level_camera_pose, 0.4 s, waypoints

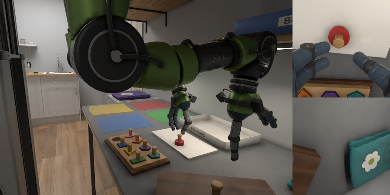R 288 201 455, 43 88 21, 79 -48 38, 126, tips 0 -75 146, 12 74 147, -12 74 147. L 135 267 692, 0 100 0, 47 0 -88, 30, tips 0 24 146, 12 -23 147, -12 -23 146. Base. Camera 1147, 0 20 98, 100 -1 0
R572550364543588521579452538126t500500500i500500500m500500500 L534567423500600500547500412030t500500500i500500500m500500500 B500500500

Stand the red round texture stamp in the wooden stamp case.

L535576425500600501547500412030i500499500
